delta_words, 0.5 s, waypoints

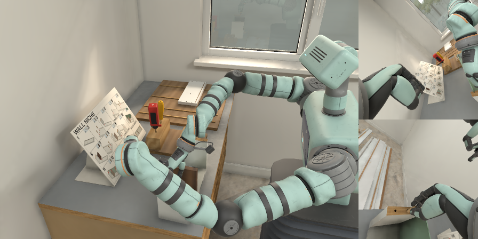R -26 712 757, -1 100 -5, -81 -4 -58, 2, tips 13 31 104, 20 46 106, 6 46 105. L -146 556 698, -12 91 41, 24 42 -88, 0, tips 18 -37 67, 14 -40 105, 5 -37 63. Base. Camera 912, -1 52 85, 100 2 0

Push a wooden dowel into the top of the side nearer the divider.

R down 6 close 2t501502500i499499499m500499499 L away 1 tipaway 0t500500500i500500500m500501501 B500500500
